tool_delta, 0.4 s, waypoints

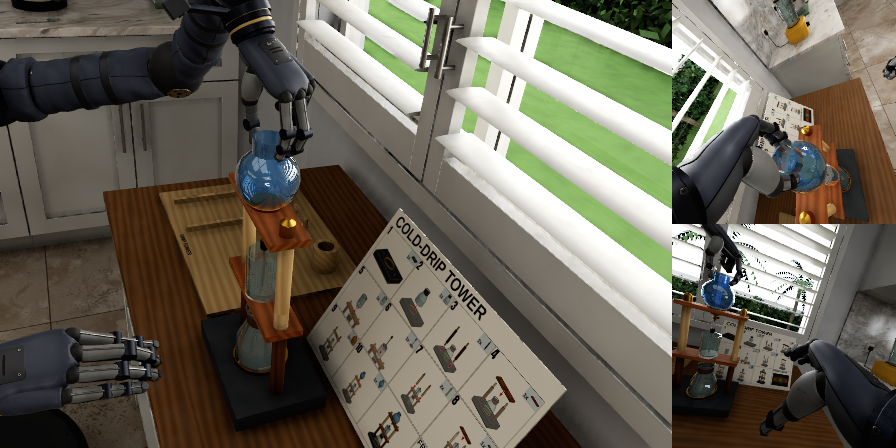R -199 522 469, 48 73 49, 82 -57 5, 96, tips 15 -12 123, 21 106 124, 4 106 125, -13 107 122, -28 104 102. L -51 368 748, -2 100 -1, -78 -1 62, 38, tips 15 -18 125, 24 -71 126, 6 -71 125, -10 -43 56, -22 -42 51. Base. Camera 1562, 6 55 84, 99 -10 0

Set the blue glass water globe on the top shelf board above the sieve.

R500500500 L500501501500500500502t500502500i500498500m500498500r500501500l501500500 B500500500
